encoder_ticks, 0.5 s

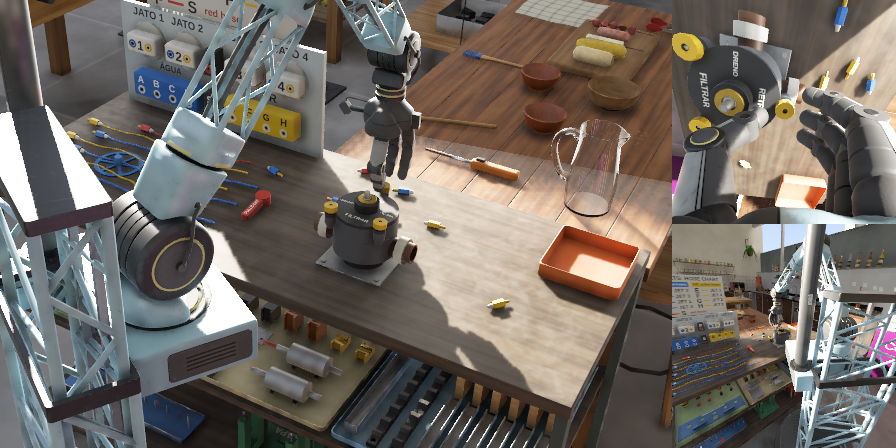R joints -9 31 18 106 -13 45 -5, 643 254 991, 0 0 -100, 77 64 0, 39, tips 0 -32 176, 30 30 178, 0 30 178, -30 29 178. Torso joints 518. Base. Camera -321 -1158 2010, 43 71 -56, 87 -50 4
1943,2401,2257,3256,1897,2561,1993,39,0,-32,176,30,30,178,0,30,178,-30,29,178,518,0,0,2048

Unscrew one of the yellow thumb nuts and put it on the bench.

1811,2389,2093,3253,2011,2555,2548,39,0,-33,176,30,29,178,0,30,179,-30,30,178,518,0,0,2048
